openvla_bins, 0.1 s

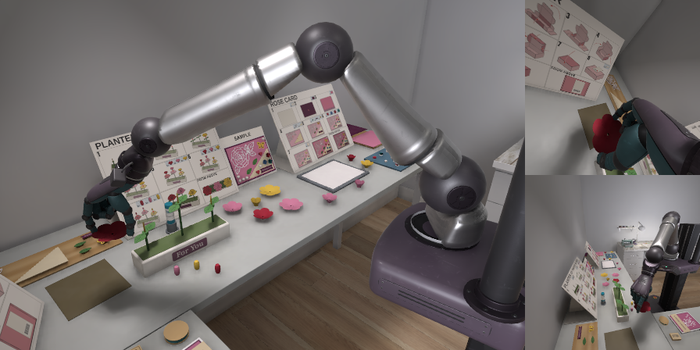R -323 116 798, 1 90 44, -99 -4 9, 44, tips 15 6 124, 15 86 125, 7 43 72, -10 40 64, -21 39 58. Base. Camera 645, -2 -90 -44

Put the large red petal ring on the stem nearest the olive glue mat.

130 120 134 128 140 134 108 128 128 128 128 128 128 128 128 128 128 128 128 128 128 128 128 128 128
